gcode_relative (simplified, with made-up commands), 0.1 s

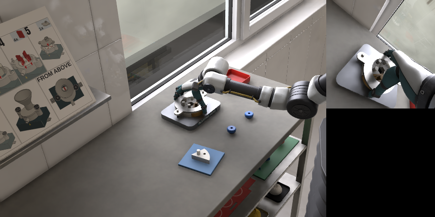R 590 -403 38, 4 -1 -100, 90 -43 4, 96, tips 16 -20 119, 21 119 116, 4 118 118, -13 115 117, -28 110 98. Base. Camera 272 897 972, 26 -78 -57, -96 -26 -8

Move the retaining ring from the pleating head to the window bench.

G4 P0
